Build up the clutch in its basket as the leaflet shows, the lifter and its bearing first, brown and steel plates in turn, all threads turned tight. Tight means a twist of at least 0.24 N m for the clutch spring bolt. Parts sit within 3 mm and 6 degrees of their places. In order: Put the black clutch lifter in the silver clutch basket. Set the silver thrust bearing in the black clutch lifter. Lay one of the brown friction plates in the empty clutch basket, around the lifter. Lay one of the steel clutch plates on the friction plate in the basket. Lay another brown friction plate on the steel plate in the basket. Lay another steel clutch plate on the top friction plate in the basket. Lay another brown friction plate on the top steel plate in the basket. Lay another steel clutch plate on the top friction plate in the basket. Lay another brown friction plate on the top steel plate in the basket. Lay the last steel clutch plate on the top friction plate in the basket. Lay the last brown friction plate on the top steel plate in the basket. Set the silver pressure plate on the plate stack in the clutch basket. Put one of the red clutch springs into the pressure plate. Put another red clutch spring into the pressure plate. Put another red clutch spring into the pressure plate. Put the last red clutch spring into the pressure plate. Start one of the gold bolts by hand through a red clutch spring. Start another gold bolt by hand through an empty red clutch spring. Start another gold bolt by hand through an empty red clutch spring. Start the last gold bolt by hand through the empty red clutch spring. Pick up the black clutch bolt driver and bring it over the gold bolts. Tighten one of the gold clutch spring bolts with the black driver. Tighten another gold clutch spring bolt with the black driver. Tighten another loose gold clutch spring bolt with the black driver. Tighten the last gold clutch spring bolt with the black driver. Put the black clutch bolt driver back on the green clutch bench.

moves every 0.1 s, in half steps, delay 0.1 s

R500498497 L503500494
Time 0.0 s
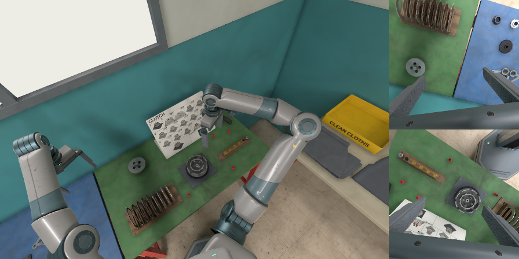C554 R511687376500600500446500416128e589636347 L365680323500600500446500416128e407645256

R500494497 L503498494e501504507
R500488497e497490503 L503490494e500496506
R502476496e497480503 L503478494e501484504
R502464496e497468503 L502466493e501472504
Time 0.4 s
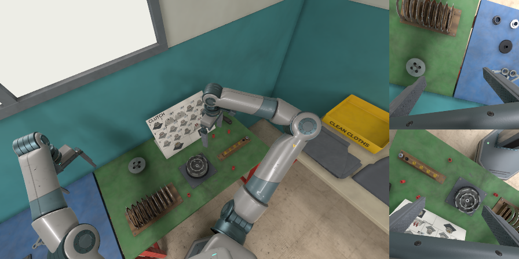C554 R511686376500600500446500416128e589635347 L365680323500600500446500416128e407645257

R502452496e497456503 L502454493e501464507
R502440496e496446501 L503442494e506466519
R500430497e494438500 L503432494e513476534
R500430497e496436501 L503432494e512470530
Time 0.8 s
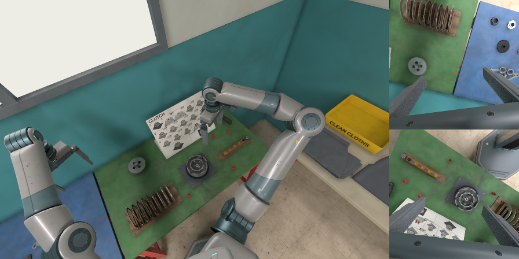C554 R511678376500600500446500416128e589629347 L365672323500600500446500416128e408639257

R501432499e496436501 L503432494e508460520
R502434496e497438503 L503434494e504448510
R502434496e497438503 L502436493e501444504
R502434496e497440503 L502438493e499442501
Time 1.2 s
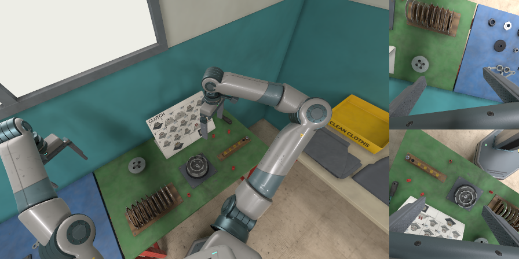C554 R511668376500600500446500416128e589619347 L365661323500600500446500416128e409633260

R500436497e496440504 L503440494e499440499
R500434497e496438504 L503436494e500442503
R500434497e497438503 L503436494e500442503
R502436496e497438503 L503436494e500442503
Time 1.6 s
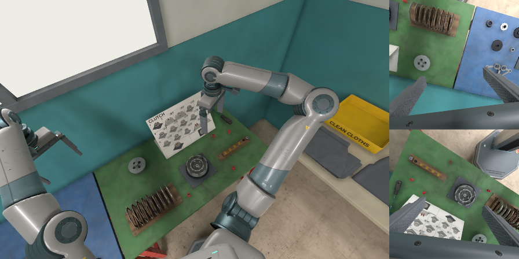C554 R511657376500600500446500416128e589609347 L365651323500600500446500416128e409623260

R502436496e497438503 L504438493e500440500
R502436496e497438503 L504436493e500442503
R500436497e497438503 L502438493e500440500
R500436497e497438503 L502438493e499442501
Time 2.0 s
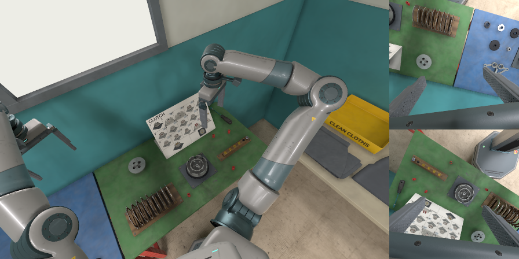C554 R511647376500600500446500416128e589599347 L365641323500600500446500416128e409613261

R500438497e496440504 L503440494e499440499
R502436496e497440503 L503438494e500440500
R502436496e497440503 L504438493e500440500
R502436496e497438503 L503438492e500440500
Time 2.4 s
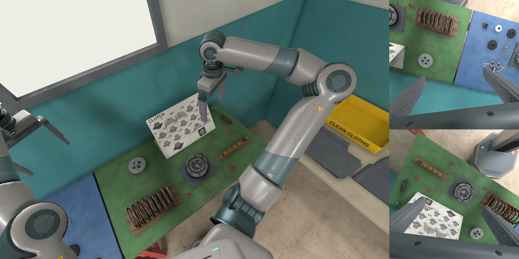C554 R511638376500600500446500416128e589589347 L365631324500600500446500416128e409603260

R502440496e497440506 L503442492e495432491
R502448496e498446507 L502452493e487418474
R502460496e498458507 L502462493e489434474
R502474496 L504476493e492458486
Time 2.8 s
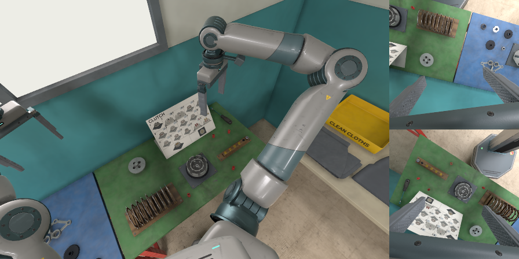C554 R511629376500600500446500416128e589579347 L365623324500600500446500416128e408591259

Le499488499
R500492497
hold
hold
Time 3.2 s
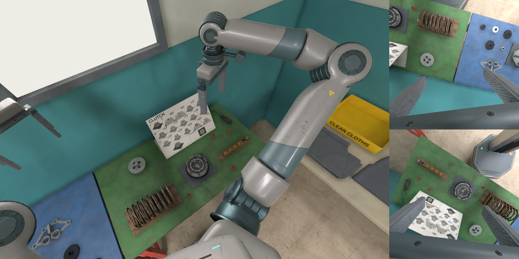C554 R511627376500600500446500416128e590576347 L365620323500600500446500416128e407585256

hold
L503498492
hold
B500497499
B500492496
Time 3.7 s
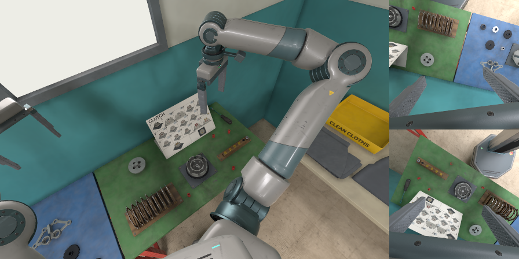C554 R511627376500600500446500416128e589576347 L365620323500600500446500416128e407585256

B500485493
B500478490
B500471488
B500464485
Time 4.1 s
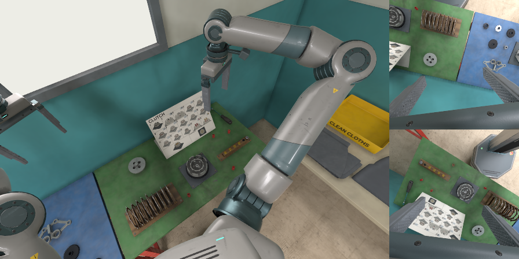C554 R516626380500600500444500417128e595576350 L369620330500600500444501417128e411586263

B499459482
B499454480
B499450478
B499446476
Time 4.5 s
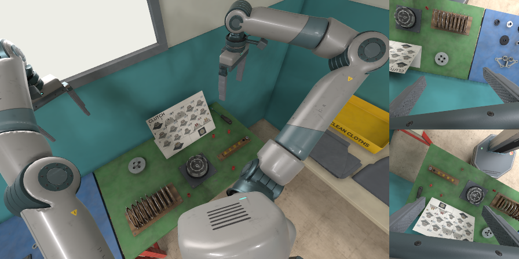C554 R533627394500600500440500420128e610576359 L384620351500600500440500420128e422586281

B499442474
B499439473
B499437472
B499435472
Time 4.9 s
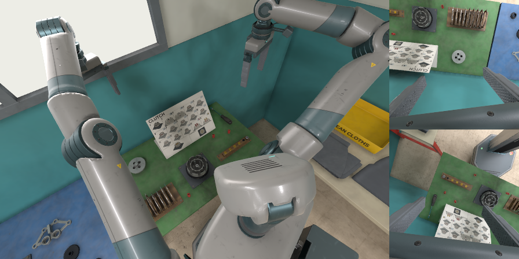C554 R559627411500600500435500424128e633576371 L407620379500600500435500424128e440586307

B499434472
B498435472
B498436471
B499437472
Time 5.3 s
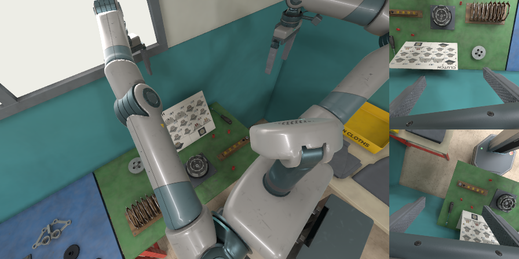C554 R589627429500600500429500430128e659576383 L435620409500600500429500430128e462585334

B499439473
B499442475
B499446476
B499450478
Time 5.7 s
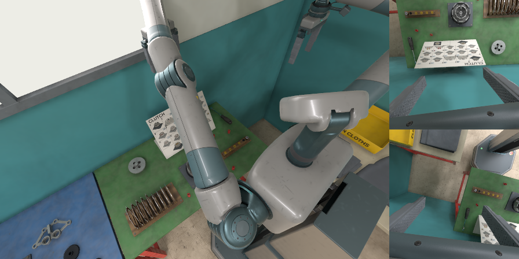C554 R619627443500600500424500436128e685576392 L464620436500600500424500435128e485585359

B499455480
B500460482
B500466485
B500472487
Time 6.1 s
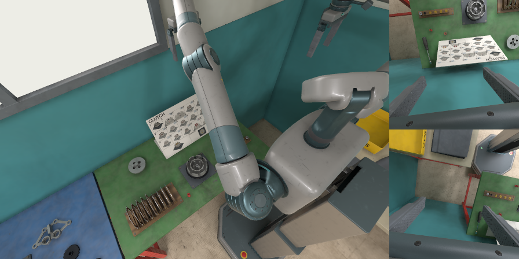C554 R643627452500600500420500440128e706576397 L488620454500600500420500440128e503585376

B500478490
B500485493
B500492497
hold
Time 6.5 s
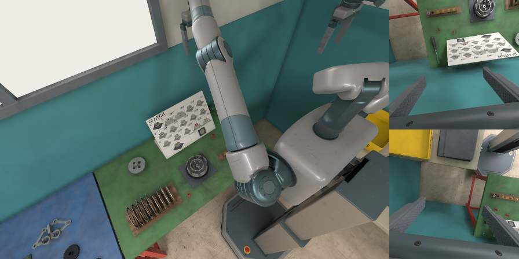C554 R655627456500600500418500443128e716576399 L500620463500600500418500443128e513585384

hold
hold
hold
hold
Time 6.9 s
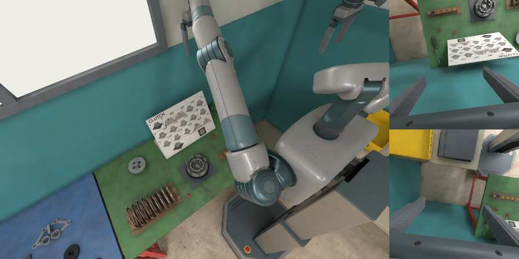C554 R655626456500600500418500443128e716576400 L499620462500600500418500443128e513585385

hold
hold
hold
hold
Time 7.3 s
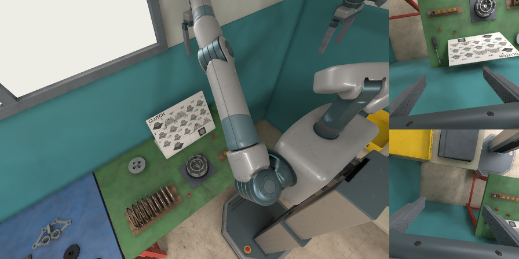C554 R656627457500600500418500443128e717576400 L501620463500600500418500443128e514586385

hold
hold
hold
L502500493
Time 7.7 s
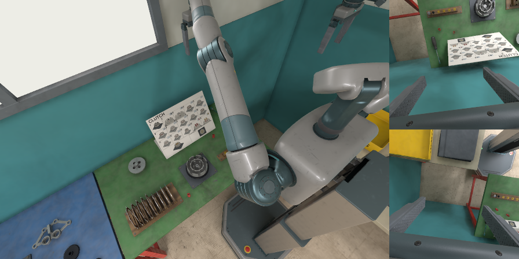C554 R655626456500600500418500443128e717576400 L500620463500600500418500443128e514586385

hold
L497500491
L496500490500498503500
L495502489500496503500
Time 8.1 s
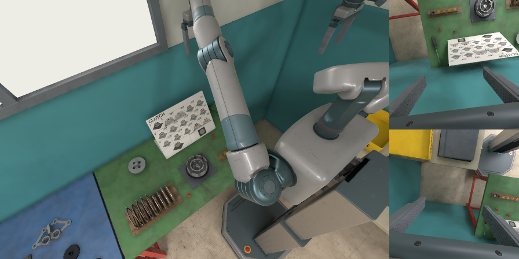C554 R655627457500600500418500443128e717576400 L500620463500600500418500443128e514586385

L493502487498492504500
L491502487498492507500
L488504487498490507500
L486504485498488510500
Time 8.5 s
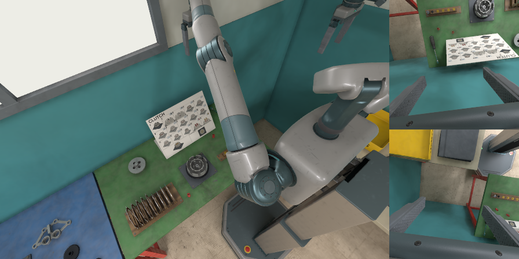C554 R655627456500600500418500443128e717576400 L499621462498600499420498440128e513584384

L485504484498486510500
L484504483498486513500
L482504481500486514500
L481504480498484516500e489490486
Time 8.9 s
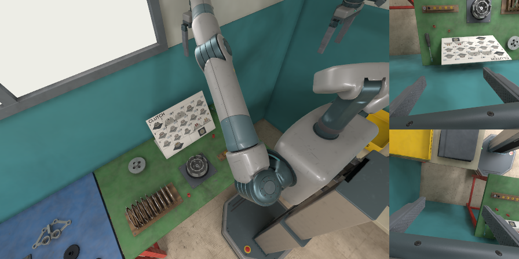C554 R655627456500600500418500443128e717576400 L497621461493600498425493435128e512582382

L479504478499482517500e486486485
L477504478501482518500e485488484
L475504477502482520500e486480480
L477502475504482521500e487478477
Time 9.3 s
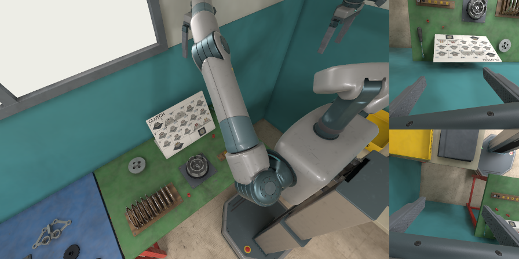C554 R655627456500600500418500443128e717576400 L494622458484599496432486428128e509578378

L475500474505482523500e485476475
L477500472506482524500e485476473
L478500471508482523500e485474473
L480500472511482523500e484472468
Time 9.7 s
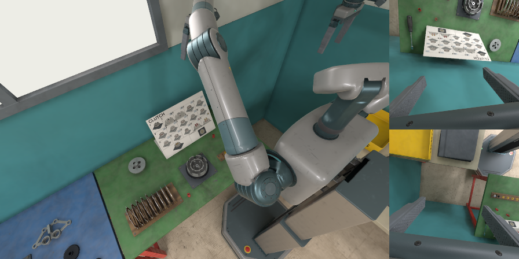C554 R655627456500600500418500443128e717576400 L490623455472596496442480421128e506573373

L481500471512484524500e484472466
L483498470516486526500e484470463
L485496470518488527500e483470458
L482490475523490528500e480470456
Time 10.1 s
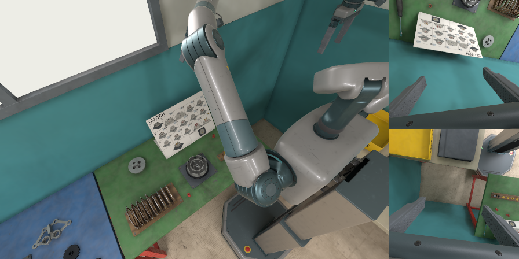C554 R655627457500600500418500443128e717576400 L486623451460592499452478415128e503568367

L473480492532498531500e475470453
L460460521541510532500e469476449
L450438552547526535500e463482452
L449416578550536536500e460490458
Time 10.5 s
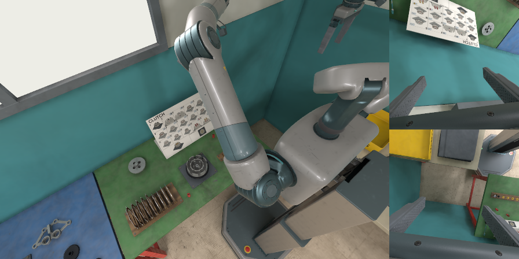C554 R655627456500600500418500443128e717576400 L483621450445583511458484411128e499563359

L456396591550544538500e457494460
L470382594550550538500e459498462
L486370590548554543500e457500460
L502364584547558544500e453502459
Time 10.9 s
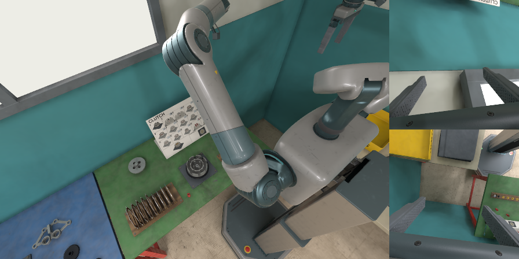C554 R655627456500600500418500443128e717576400 L475607464437563544441498419128e493561352

L516364575544560544500e449506460
L526374566540564545500e443514460
L535380561537570551500
L537384569532578563500
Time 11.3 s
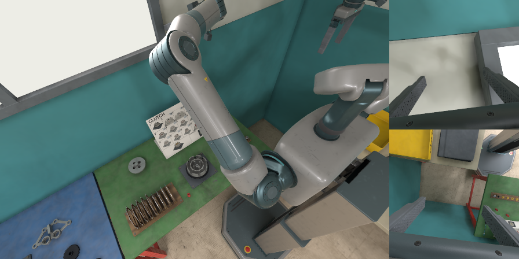C554 R655626455500600500418500443128e717576400 L477589474443537573421502438128e485561345

L541440547522576562500
L538450511519574564500e414544441
L529454473518570568500e415542429
L515464442515564574500e416542420
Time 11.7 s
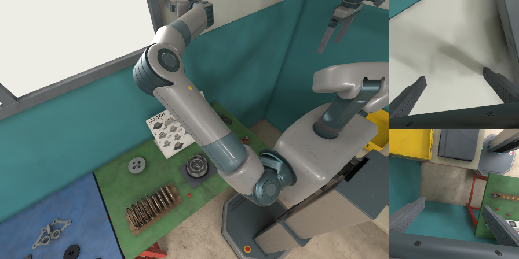C554 R655627458500600499418499443128e717576400 L483574485471509595406480473128e474566339

L502480424510558578500e419546414
L490504416507554581500e424550410
L482530407503550582500
L473556399500546585500
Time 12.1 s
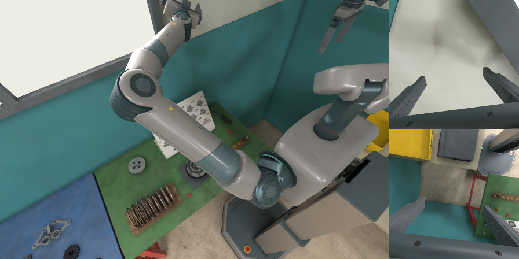C554 R655626456500600500418500443128e717576400 L485569475503496600418443501128e461572325

L468580384494542585500
L463602373492540585500e444558399
L456622366486538582500e451558401
L449640364482536580500e455564405
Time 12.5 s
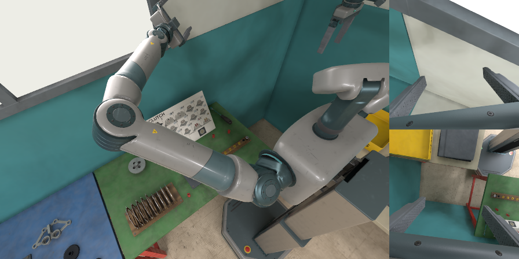C554 R655627457500600500418500443128e717576400 L480580459528504596454413517128e451580309

L438658364476534577500
L429668361474534574500
L424672355469532570500e473566413
L418674349468530565500e477568414
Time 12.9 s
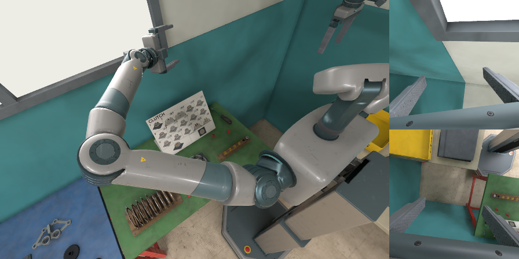C554 R655627456500600500418500443128e717576400 L471603437538528588500405531128e444590293

L413674343465528563500e481568419
L409670341463526560500e488562423
L406664339460524554500e492560428
L408656337459522550500e495560431
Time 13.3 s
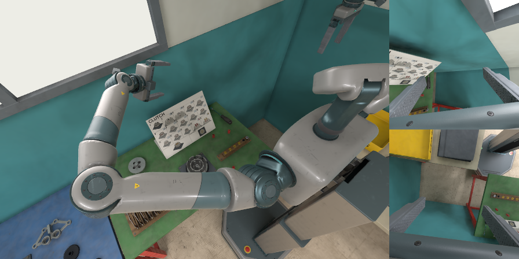C554 R655626456500600500418500443128e717576400 L457631414537556575538418543128e441601279

L410648337458520545500e498558436
L415638339456518541500
L419626340458516537500
L421614343458514534500
